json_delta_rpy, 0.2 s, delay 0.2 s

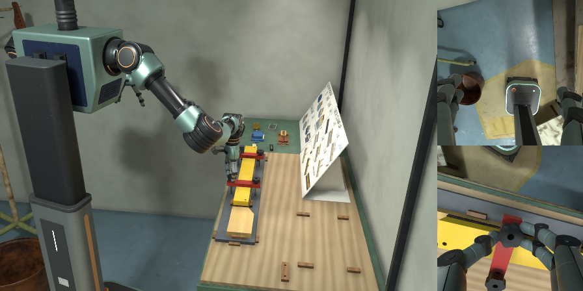R 347 -464 116, 1 0 -100, 84 54 0, 25, tips 0 -22 145, 12 21 146, -12 19 146. L 593 182 268, 0 0 -100, 0 -100 0, 126, tips 0 75 145, 12 -74 147, -12 -74 147. Base. Camera -1015 -997 936, 83 36 -42, 40 -92 0

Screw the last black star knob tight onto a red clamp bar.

{"right": {"position": {"x": -0.6, "y": 0.7, "z": -0.1}, "rotation": {"roll": 0.5, "pitch": 0.0, "yaw": -24.0}, "grip": 0.08}}
